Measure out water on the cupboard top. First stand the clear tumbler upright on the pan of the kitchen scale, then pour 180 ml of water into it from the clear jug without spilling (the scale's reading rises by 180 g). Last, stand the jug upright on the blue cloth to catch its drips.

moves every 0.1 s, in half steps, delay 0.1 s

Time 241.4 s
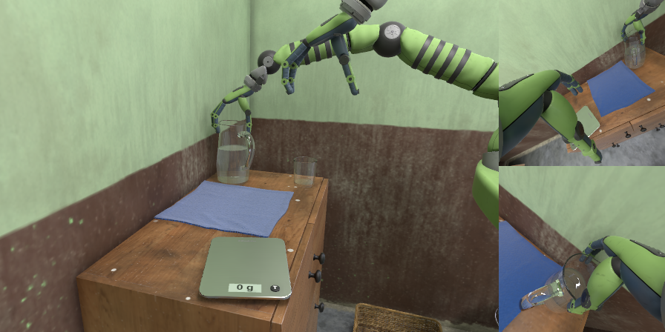C517 R491560551498600500400498510090t514494645i525599644m507601644e609486534 L542517446500600500595500470118t515527641i523390644m506390644e626432367

R504498499499548496500
R504498499499548496500i496467497m498479498
R504498497501548496500
R504498497499548496500
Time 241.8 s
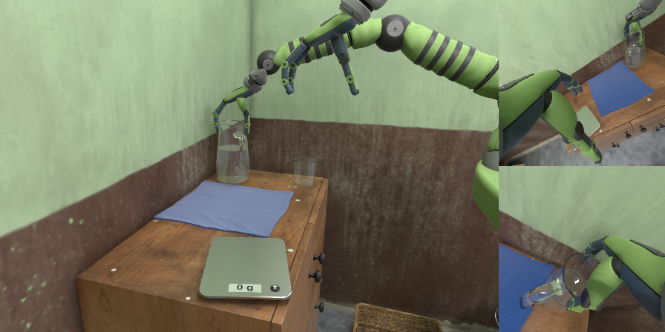C517 R490560551498600500407498537090t516496645i525600644m507603644e607482524 L542517446500600500595500470118t515527641i523390644m506390644e626433367

R503498495499548496500
R504496497499546496500
R504496497499542496500
R504496497500536498500
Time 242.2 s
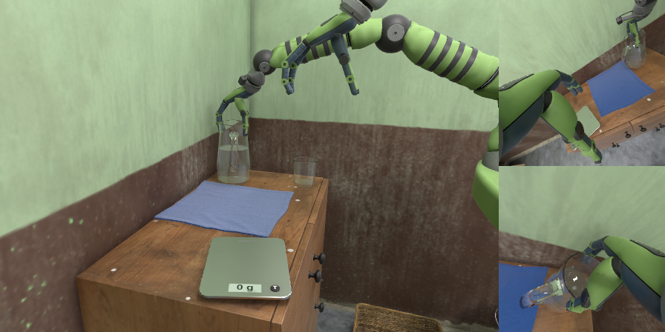C517 R490560551499600500423499564090t516496645i524600644m506602644e604484515 L542517446500600500595500470118t515527641i523390644m506390644e626432367

R504496497498528498500
hold
R504496497497508496500
hold
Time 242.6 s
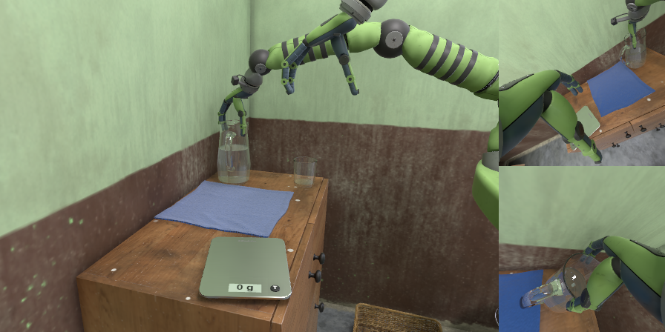C517 R490560551499600501435498576090t516496645i523600644m506602644e601487510 L542517446500600500595500470118t515527641i523390644m506390644e626432367

hold
R506496499498502498500
hold
hold
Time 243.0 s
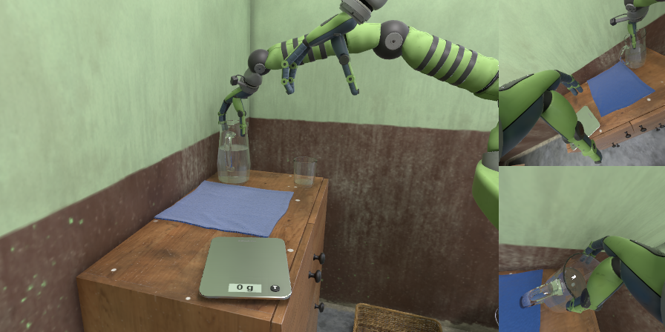C517 R490560550499600501436499577090t516495645i523600644m506602644e601488510 L542517446500600500595500470118t515527641i523390644m506390644e626432367

hold
Rt502520501i498475499m500484499
Rt501507501i499492501m500495500
Rt500499500i500501500m500501500
Rt500499501i500501500m500501500
R504498499t500499501i500501500m500501500
